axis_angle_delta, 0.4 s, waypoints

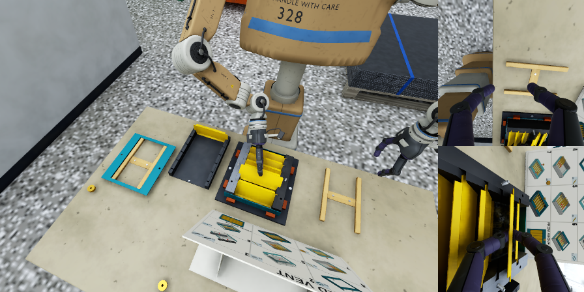R 424 -48 70, 76 25 -60, 63 -8 77, 0, tips 0 -5 144, 0 6 146. L 342 309 143, 0 -9 -100, 100 1 0, 55, tips 0 36 146, 0 -36 147. Base. Camera 798 -99 740, -55 -14 -82, -24 97 -1

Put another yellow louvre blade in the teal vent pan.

right position: -0.4 0.0 0.4; thumb: 0.0 0.5 -0.3; index: 0.0 -0.9 -0.4
left position: 0.0 0.0 0.0; thumb: 0.0 0.0 0.0; index: 0.0 0.0 0.0
base: 0.0 0.0 0.0
